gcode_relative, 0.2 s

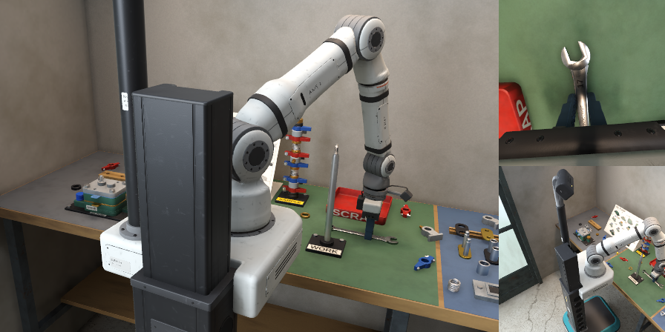R 492 -228 812, 0 0 -100, -100 -6 0, 18. Base. Camera -737 -376 1459, 86 38 -35, 41 -91 3

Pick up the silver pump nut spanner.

G91 G1 X0.0 Y0.3 Z3.0 A0.0 B0.0 C0.0 S0.0
